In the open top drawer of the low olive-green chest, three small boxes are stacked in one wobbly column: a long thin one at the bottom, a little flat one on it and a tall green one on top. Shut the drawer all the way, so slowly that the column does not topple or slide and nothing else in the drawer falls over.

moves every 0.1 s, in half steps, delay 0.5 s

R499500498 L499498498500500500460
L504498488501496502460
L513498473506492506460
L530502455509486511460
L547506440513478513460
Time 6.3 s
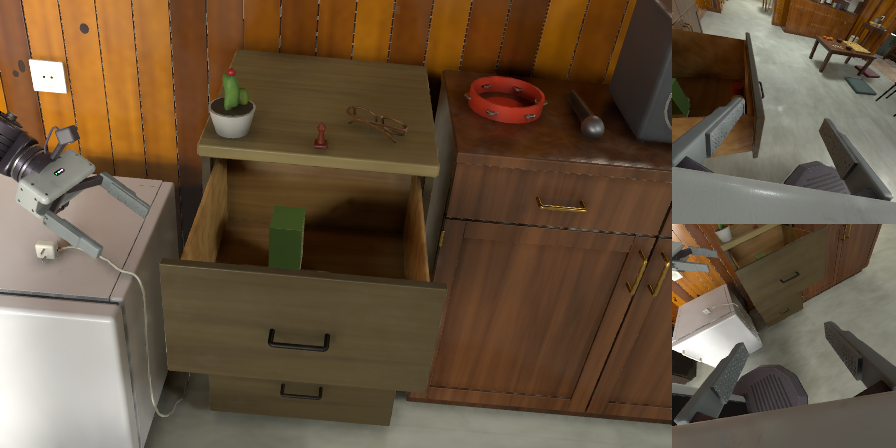C535 R446663355532549581593501462104e396593251 L436662464585539463460500408104e379576509

L564512436514474515460
L572520442515474516460
L581526456516474518460
L586532467516474518460
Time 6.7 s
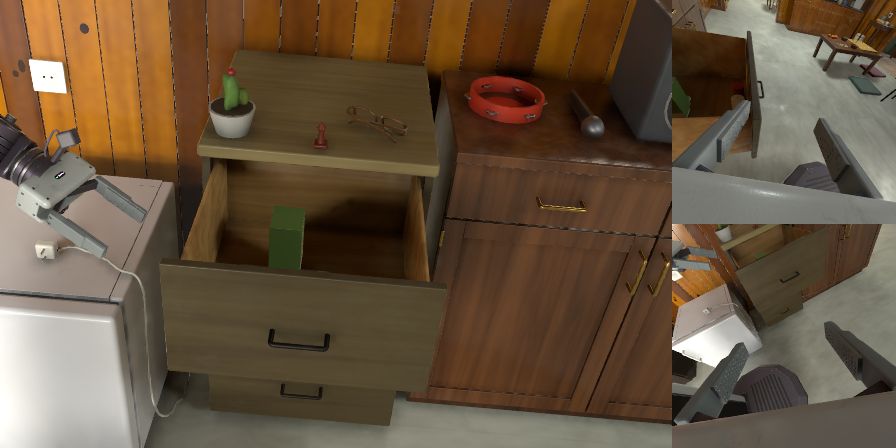C535 R446663355532549581593501462104e396593251 L439662460585543469465502406077e380577509

L588538482515474519460
L587542492513474518460
L587544502515474516464
R498498501 L585546510516474518500
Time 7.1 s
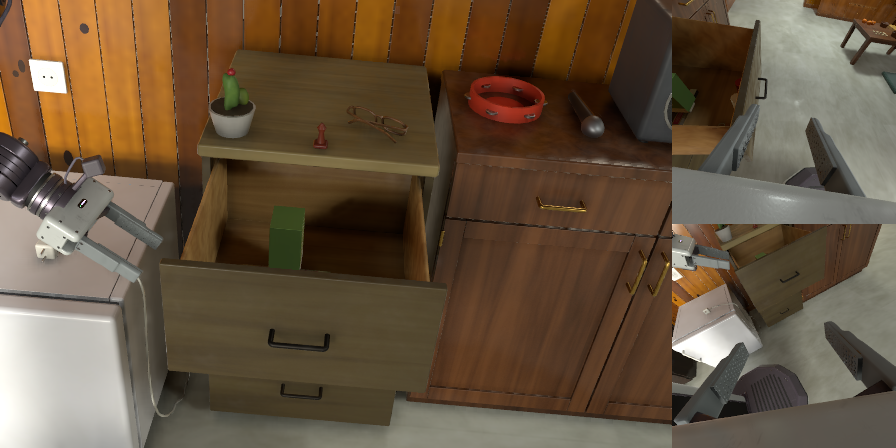C535 R446663355532549581593501462104e396593251 L453666449583554490482509402054e379590501

L584546520516474518500
L582546529513472518500e579550438
L572540535512474516500e589528458
L560534538511478514500e589508479
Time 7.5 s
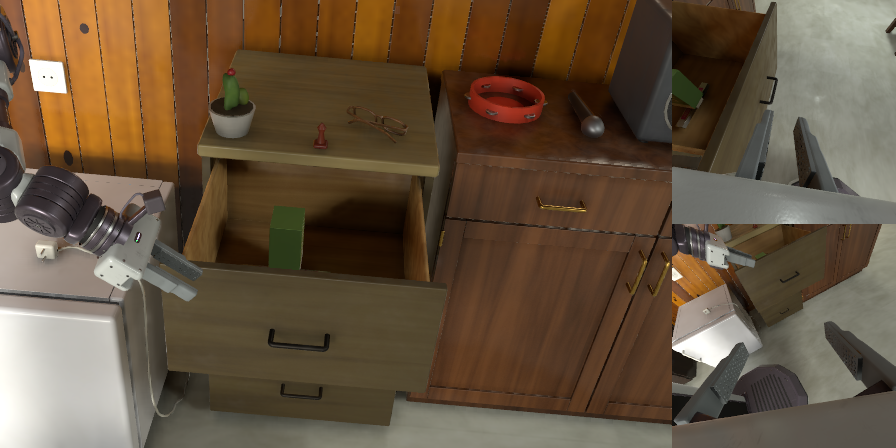C535 R446663355532549581593502462104e396593251 L471674446576564511499518402018e386607488

L541524538509484511500e571494496
L524514537507488507500e550488508
L508504528504492507500e528490511
Le511494507
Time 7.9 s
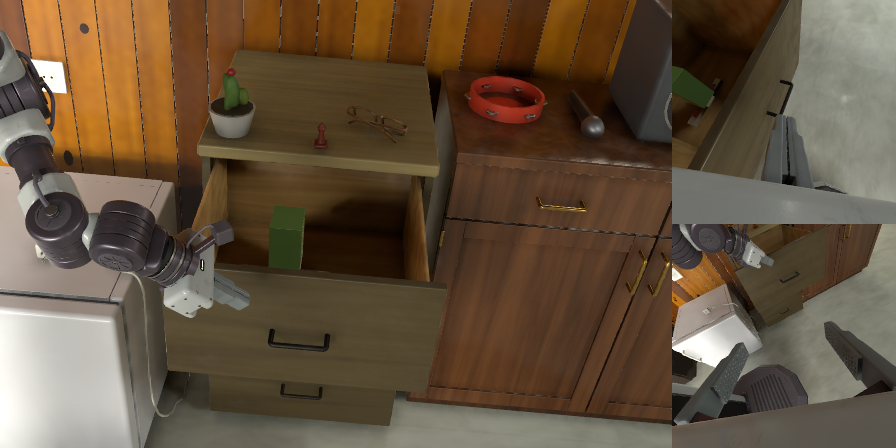C535 R446663355532549581593502462104e396593251 L488684451565570530514528405000e400618476

hold
hold
hold
hold
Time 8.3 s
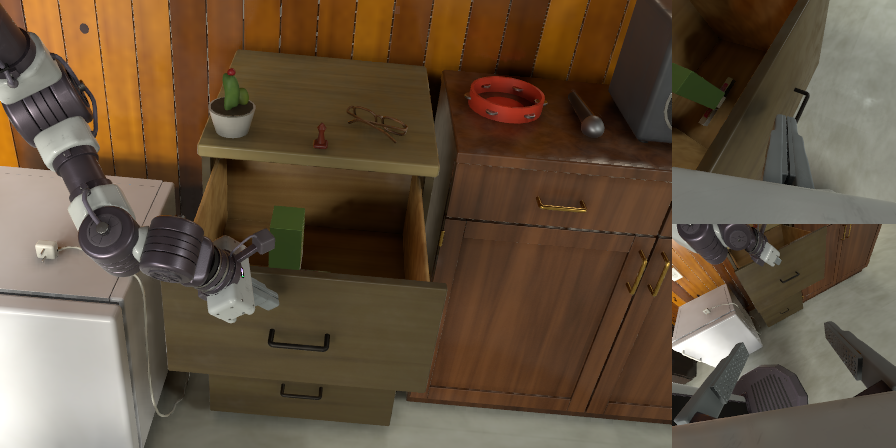C535 R446663355532549581593502462104e396593251 L494687458557572540520535408000e411616476

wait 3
L497498507
L498498511
L498498515501500497500
L500500514
L500500514
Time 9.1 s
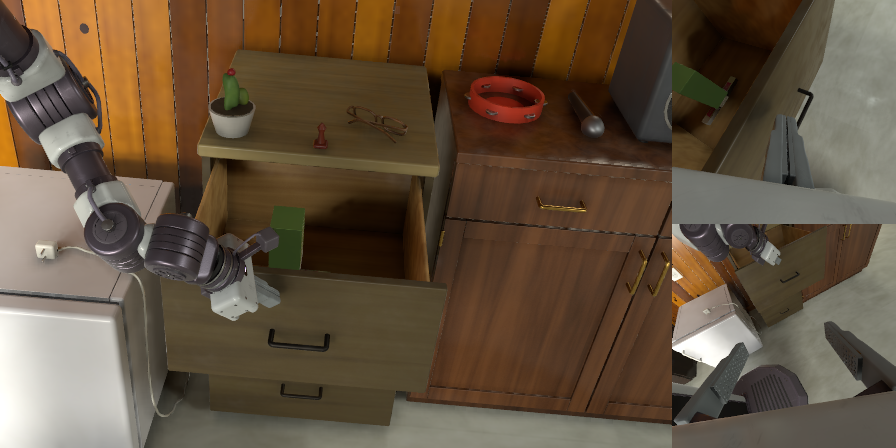C535 R446663355532549581593502462104e396593251 L494687459556572540521535409000e412616476

L500498514
L500498514
L500498514
L499498513
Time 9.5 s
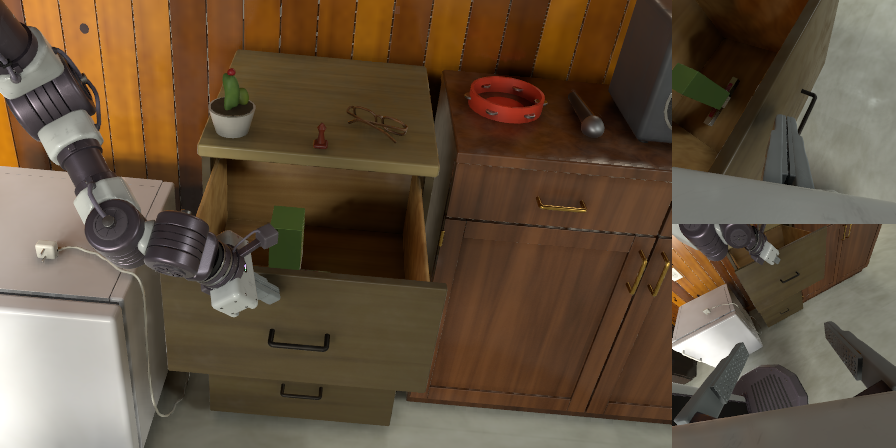C535 R446663355532549581593502462104e396593251 L494687461557572540521535409000e411615478

L499498517
L498498520502498499500
L499498524
L498498527503496501500
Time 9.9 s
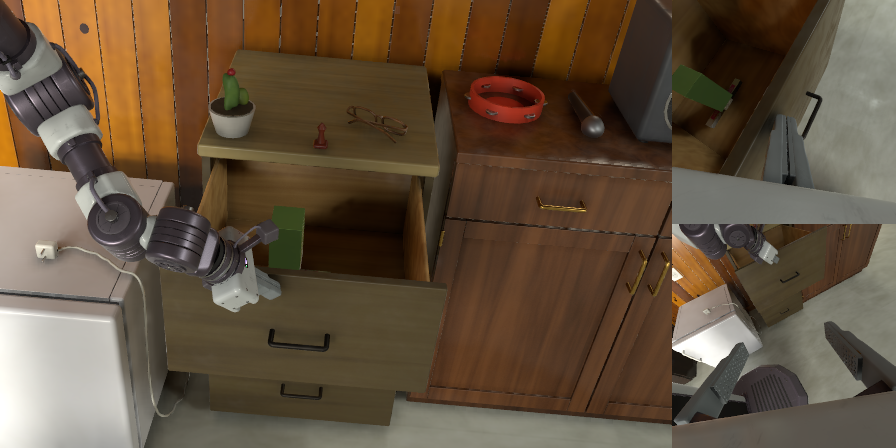C535 R446663355532549581593502462104e396593251 L494687464557572540521535409000e410614480

L499498532
L499498536503496501500
L501498539503496501500
L501498539503496501500
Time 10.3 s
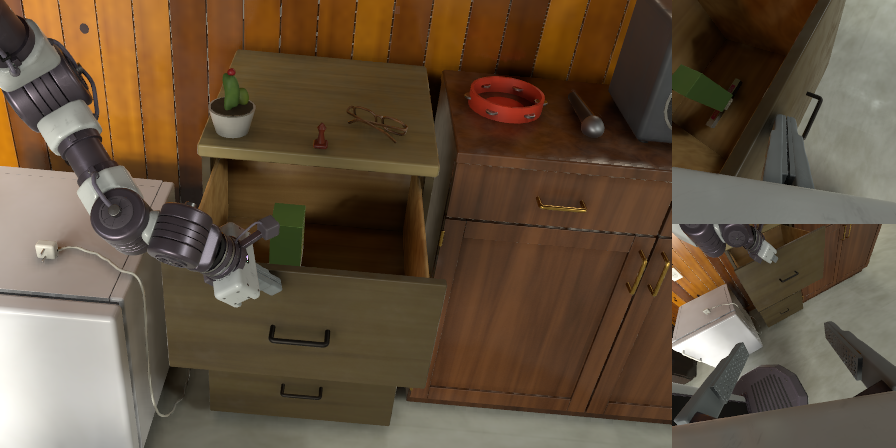C535 R446663355532549581593502462104e396593251 L494687467557571541521535409000e409613481

L500498540504494500500
L500498540
L500498540503496501500
L500498540503496501500
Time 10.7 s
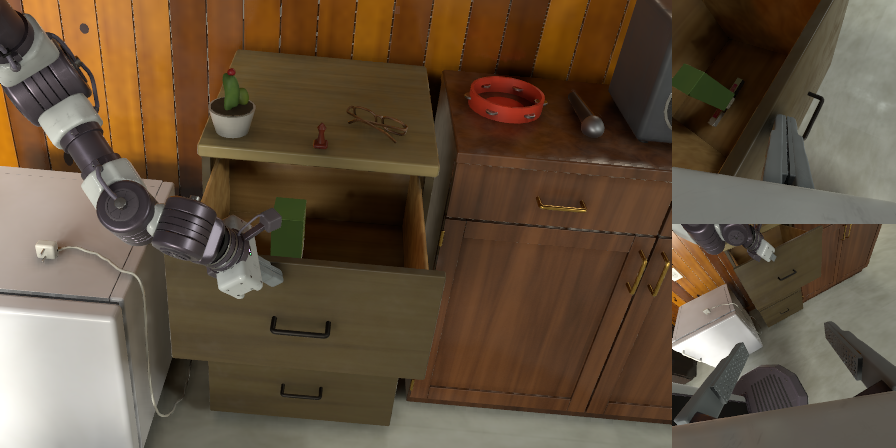C535 R446663355532549581593502462104e396593251 L495687473555571543523536410000e408612483

L500498538503494501500
L500498538503494501500
L500498538503496501500
L500498540504496500500e495498503
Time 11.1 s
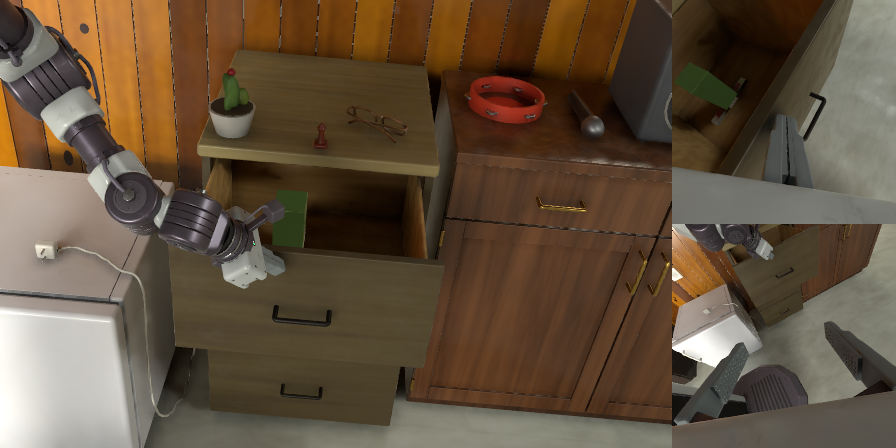C535 R446663355532549581593502462104e396593251 L495687480554571546525538411000e407610485

L500498540504496500500
L500498538503494501500
L500498538
L500498538503496501500
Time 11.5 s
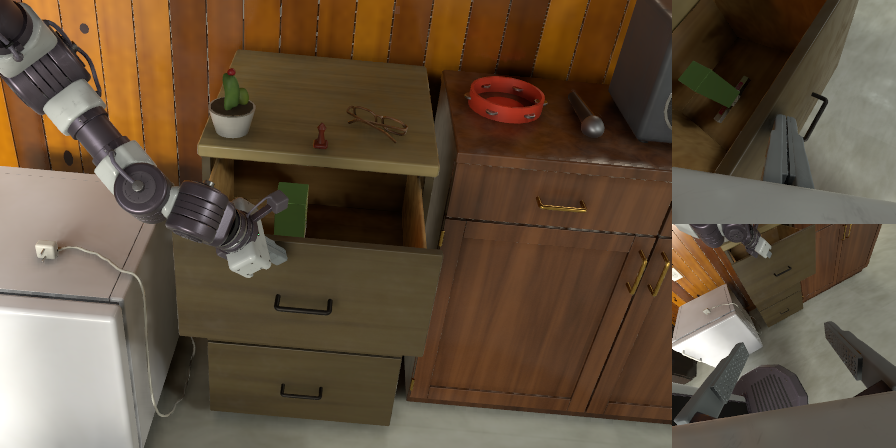C535 R446663355532549581593502462104e396593251 L495687487552570548528540412000e407609487

L500498538503496501500
L500498538503494501500
L500498538503494501500
L500498538503496501500
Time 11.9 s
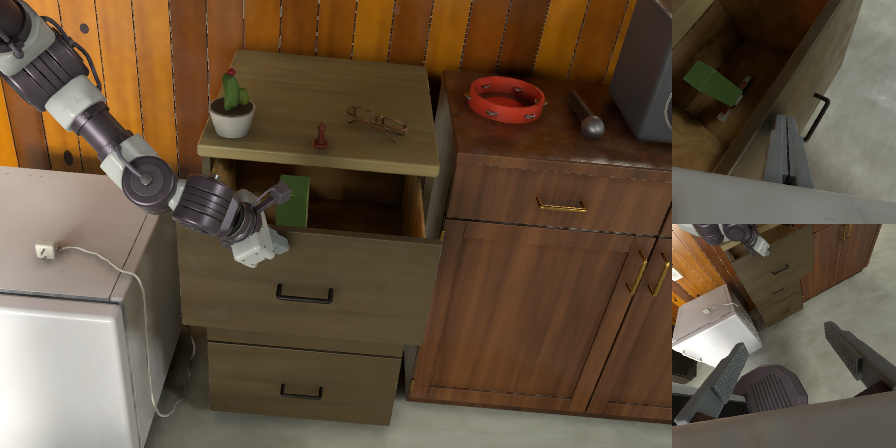C535 R446663355532549581593502462104e396593251 L496687494550570551530541414000e406608488

L500496538503496501500
L500496538503496501500
L500496538503496501500
L500498538503496501500
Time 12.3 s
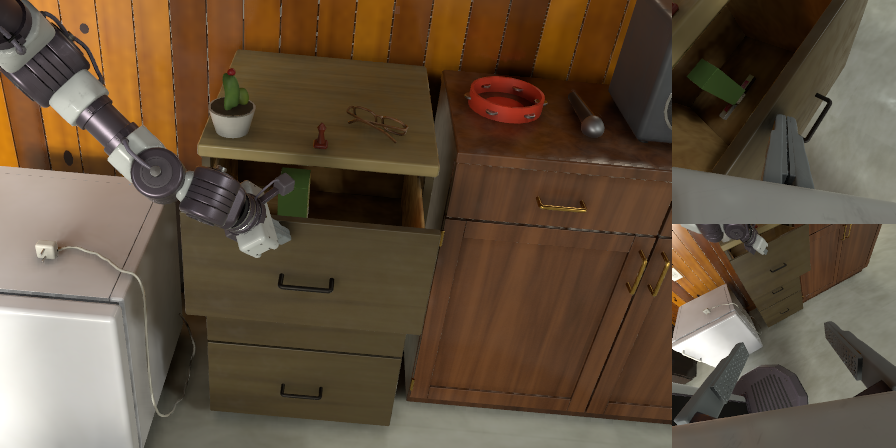C535 R446663355532549581593502462104e396593251 L496687501548569554532543416000e407607489

L500498538503494501500
L500498538503494501500
L501498535503496501500
L501498535503496501500
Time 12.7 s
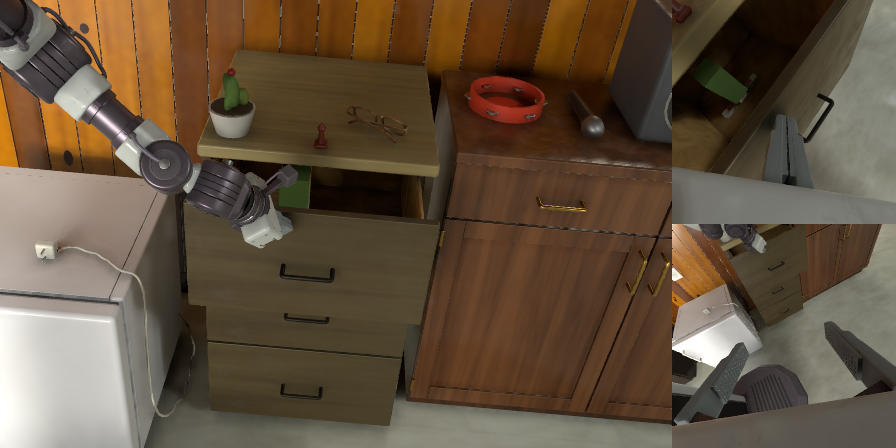C535 R446663355532549581593502462104e396593251 L496687508547569556534545417000e407606490

L499498536503496501500e505502497
L499498536503496501500e505502497
L499498536503496501500e508502497
L499498536504496502500
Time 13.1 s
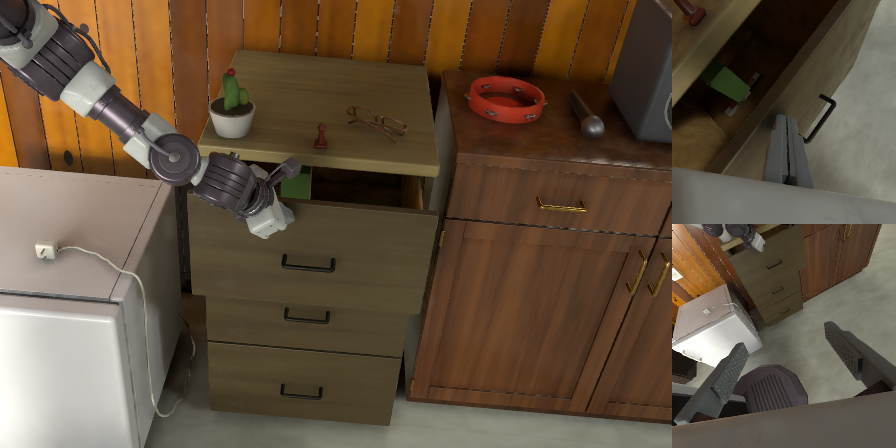C535 R446663355532549581593502462104e396593251 L497687515544568558536546419000e408606490

L499498536504496502500
L499498536503496501500
L499496536503496501500
L500496538503494501500
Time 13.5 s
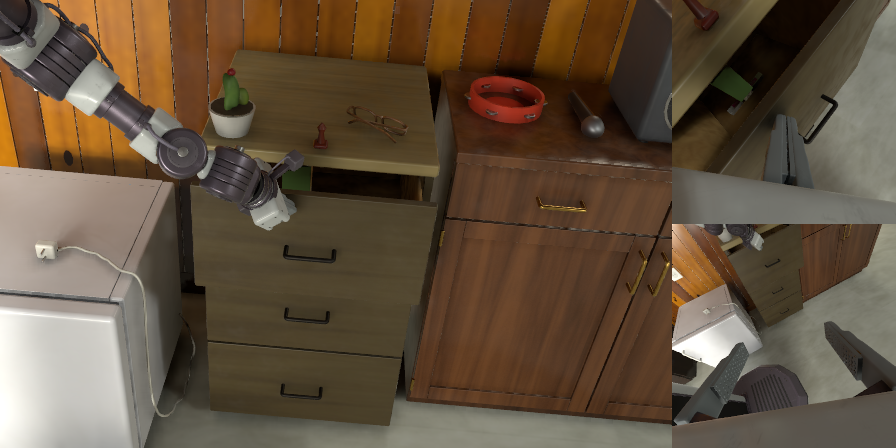C535 R446663355532549581593502462104e396593251 L497687523542567561538548421000e409606490

L500496538
L501498535503496501500
L500498533503496501500
L499498529501496502500
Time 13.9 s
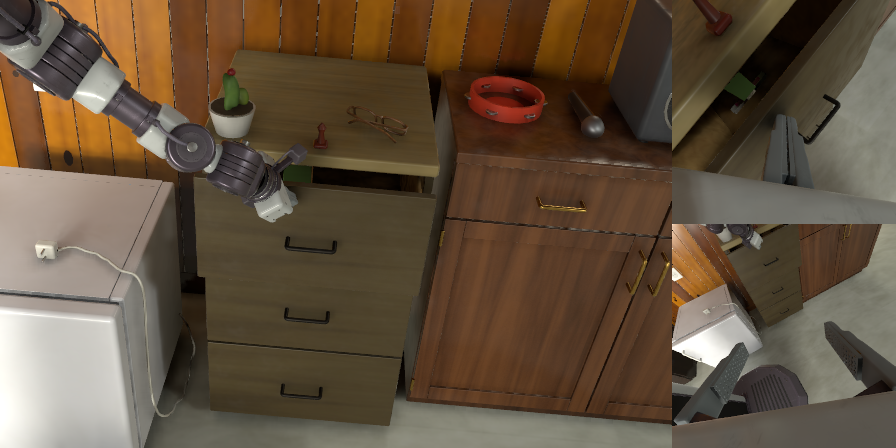C535 R446663355532549581593502462104e396593251 L497687530540567563539550423000e411605490

L500498526501496502500
L499498524
L498498520503498501500
L498496515
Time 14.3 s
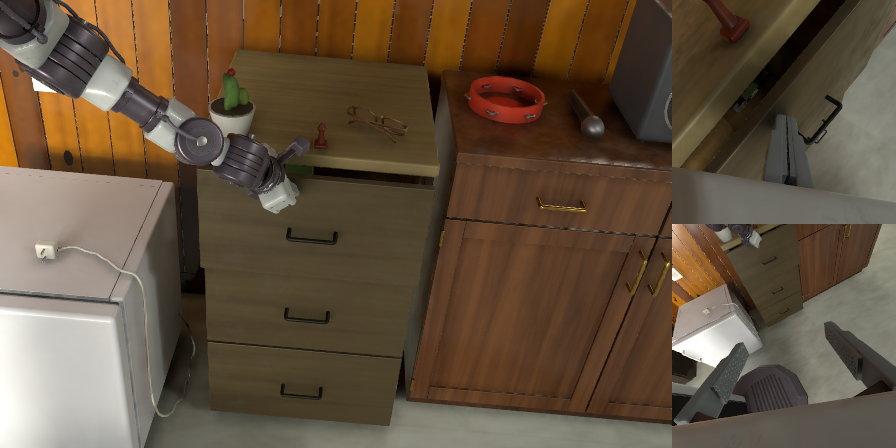C535 R446663355532549581593502462104e396593251 L498687537537566565541551425000e414605490

L499496513501498502500
L499496510
L498498508
L499498506502498499500
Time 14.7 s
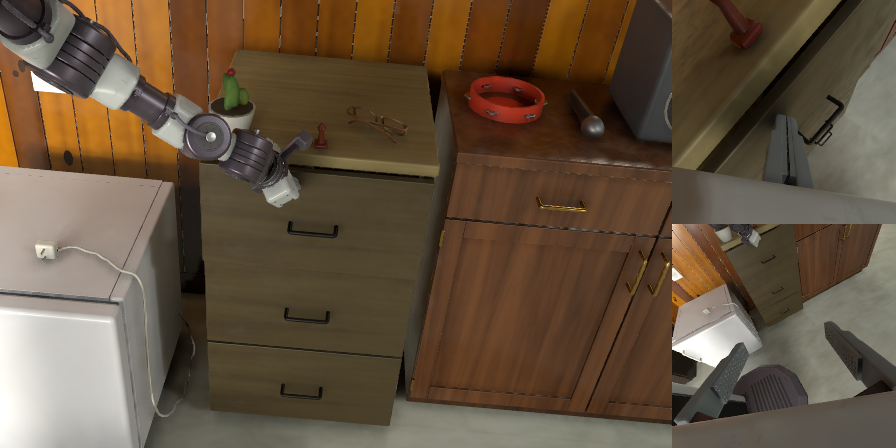C535 R446663355532549581593502462104e396593251 L498687541536566566542552426000e416604489

L499498506
L499498506
hold
L498498504
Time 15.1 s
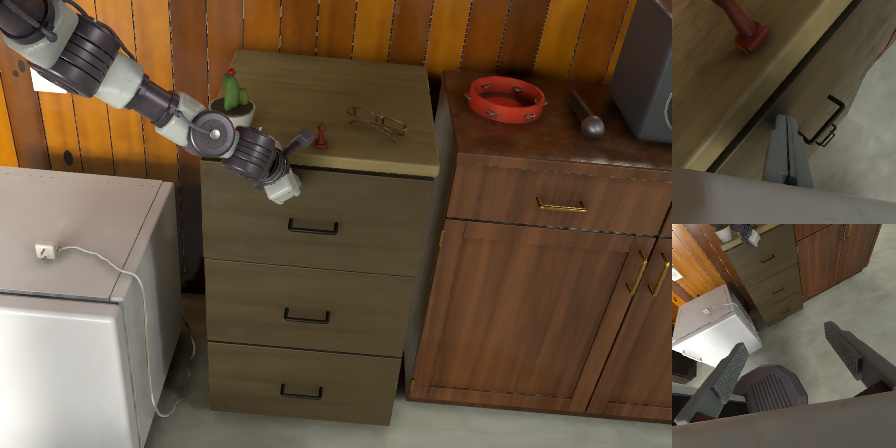C535 R446663355532549581593502462104e396593251 L498687544535566567542553426000e417604489

L498498504
L499498506
L499498506
L500498507
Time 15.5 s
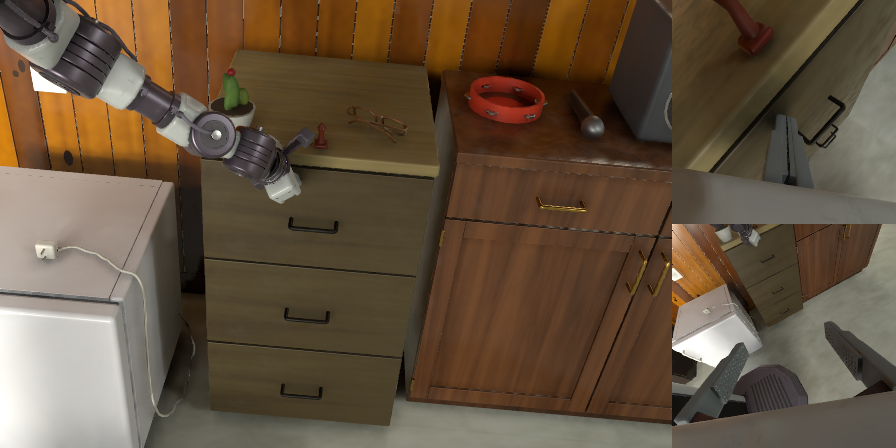C535 R446663355532549581593502462104e396593251 L498687545534565567543553427000e418604489

L499498510500498500500
hold
L499498513
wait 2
L498496497
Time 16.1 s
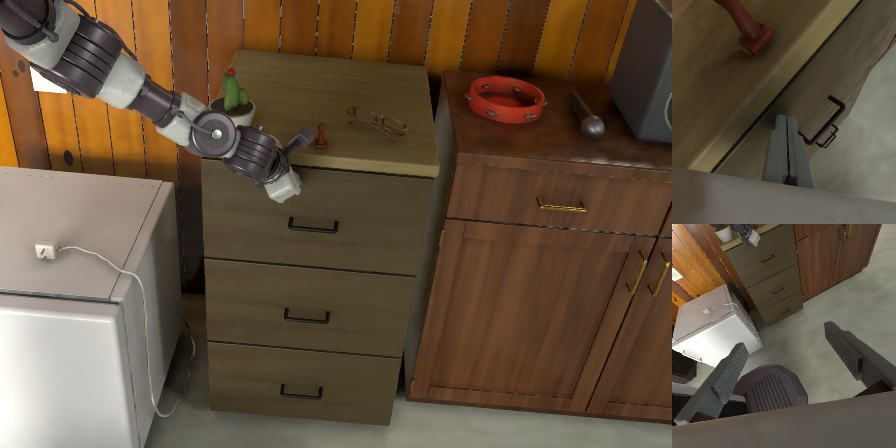C535 R446663355532549581593502462104e396593251 L498687545534566567543553427000e418604489

L496496479502500499540
L495494451500500500540
L490490428500500500540e473512495
L489482419500500500540
R498500497 L485478417500500500540
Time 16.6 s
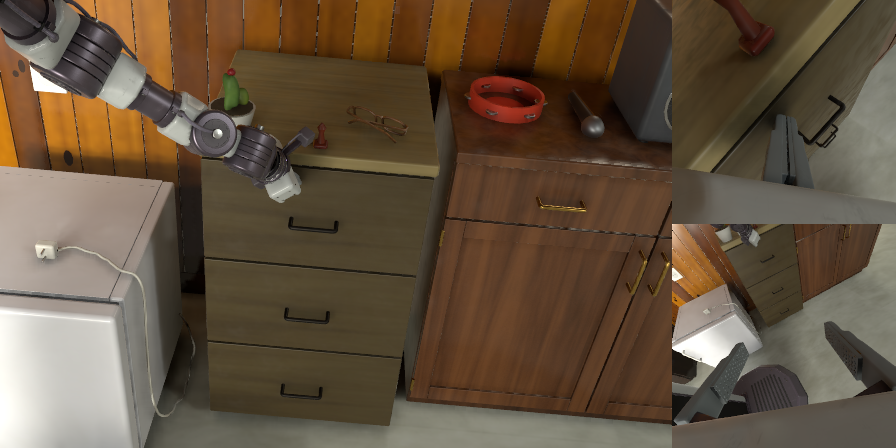C535 R446663355532549581593502462104e396593251 L498687545534566567543553427000e418604489

L485472420500500500540
L482470424500500500540
L480468427500500500540
L480466435500500500540
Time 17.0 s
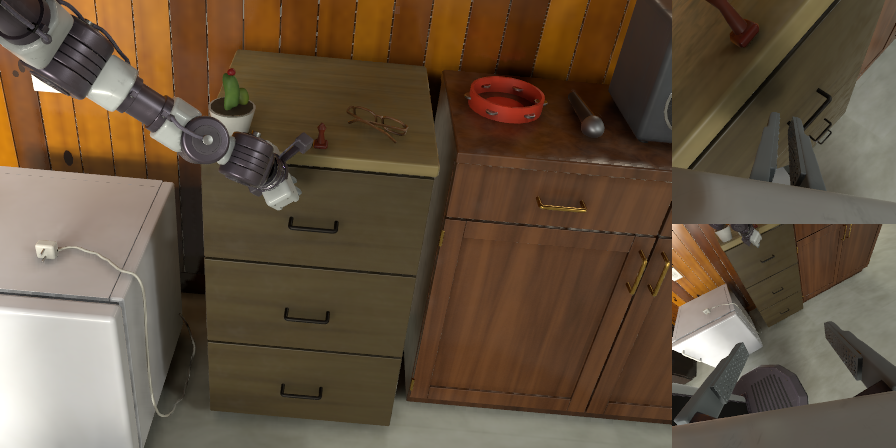C535 R446663355532549581593502462104e396593252 L497686535534566567543553427017e415605489

L484470449500500500540
L488476463500500500537
L493486481
hold
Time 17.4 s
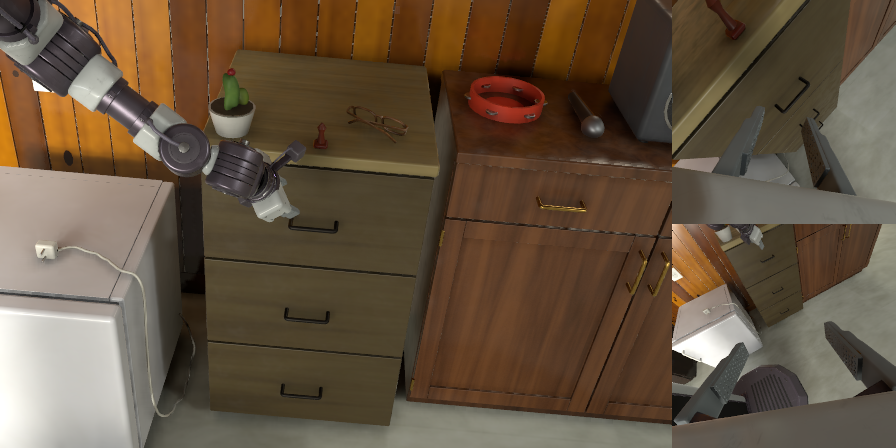C535 R446663355532549581593502462104e396593251 L493680518534566567543553427058e409604492

hold
L499498498
hold
hold
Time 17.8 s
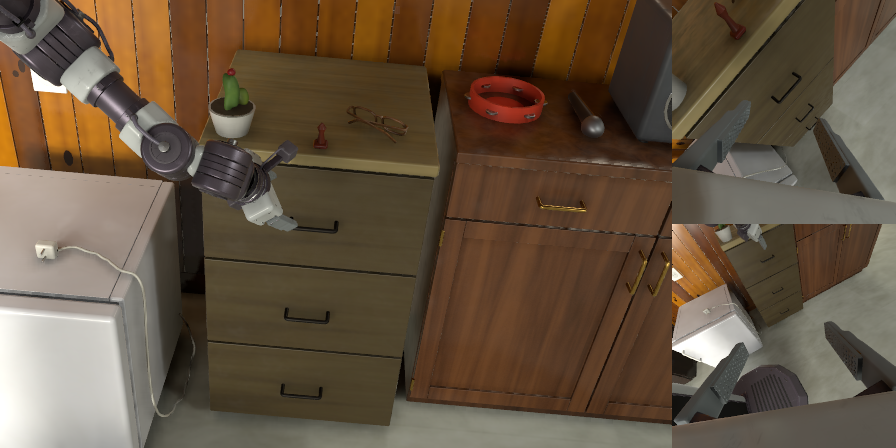C535 R446663355532549581593502462104e396593252 L491675510534566567543553427089e409601494

hold
hold
hold
hold
hold
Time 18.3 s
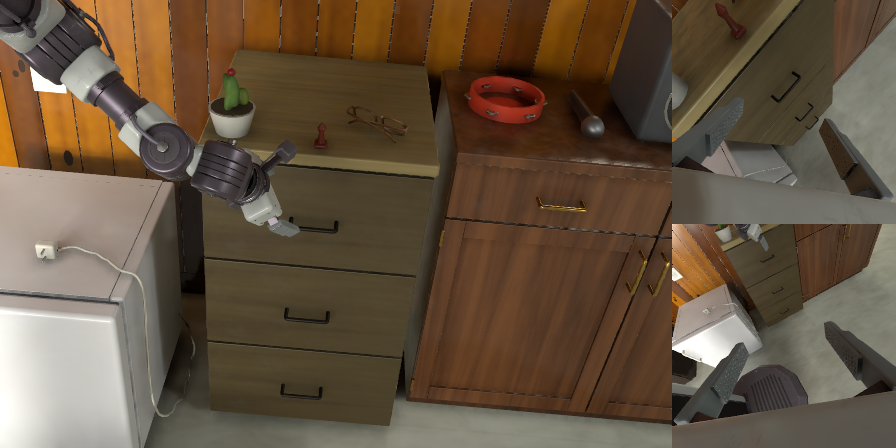C535 R446663355532549581593502462104e396593252 L491675509534566567543553427104e410601494

hold
hold
hold
hold
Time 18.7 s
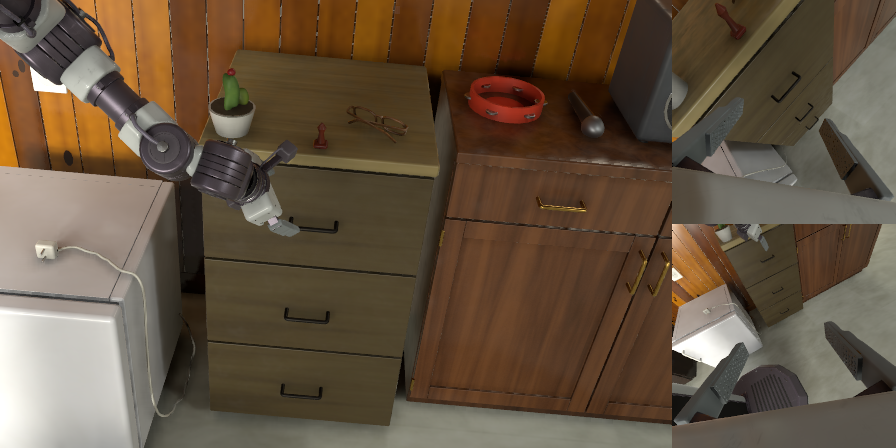C535 R446663355532549581593502462104e396593252 L491675509534566567543553427104e410601494

hold
hold
hold
hold
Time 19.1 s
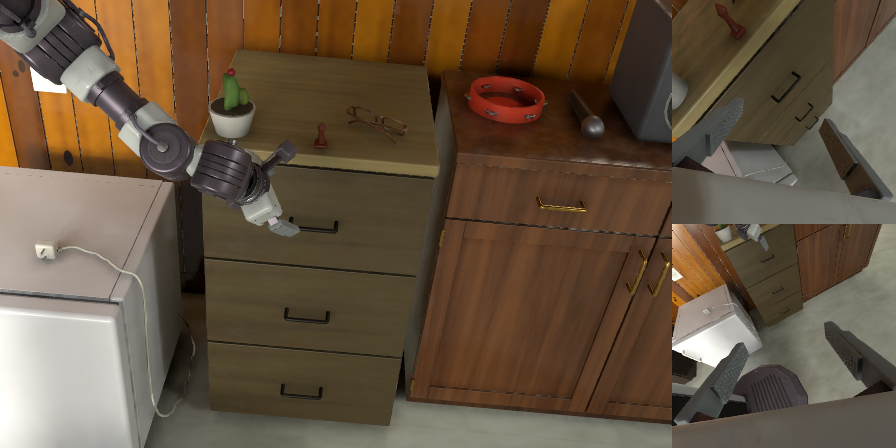C535 R446663355532549581593502462104e396593252 L491675509534566567543553427104e410601494

done
